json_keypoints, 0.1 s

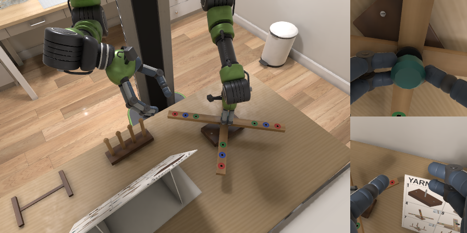R 663 -139 441, 64 51 -57, 62 -79 0, 47, tips 0 -33 146, 12 31 146, -12 32 147. L 545 148 95, 0 -2 -100, -90 44 -1, 27, tips 0 23 128, 12 -20 130, -12 -21 130. Base. Camera 1039 -211 874, -58 17 -80, 33 94 -4
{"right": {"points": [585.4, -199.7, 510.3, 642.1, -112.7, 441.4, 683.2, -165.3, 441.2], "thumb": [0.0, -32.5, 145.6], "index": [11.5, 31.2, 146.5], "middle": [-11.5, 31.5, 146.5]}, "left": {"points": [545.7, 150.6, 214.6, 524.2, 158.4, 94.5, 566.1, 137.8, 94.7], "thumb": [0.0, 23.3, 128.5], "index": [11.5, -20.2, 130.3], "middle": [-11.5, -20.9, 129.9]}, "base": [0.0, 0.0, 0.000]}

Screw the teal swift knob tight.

{"right": {"points": [585.7, -199.8, 510.3, 642.2, -112.6, 441.5, 683.5, -165.4, 441.2], "thumb": [0.0, -32.5, 145.7], "index": [11.5, 30.9, 146.4], "middle": [-11.5, 31.6, 146.4]}, "left": {"points": [547.0, 148.3, 214.5, 539.7, 161.6, 94.4, 554.7, 133.3, 94.6], "thumb": [0.0, 15.1, 125.4], "index": [11.5, -15.4, 128.3], "middle": [-11.5, -15.9, 128.1]}, "base": [0.1, -0.1, 0.000]}
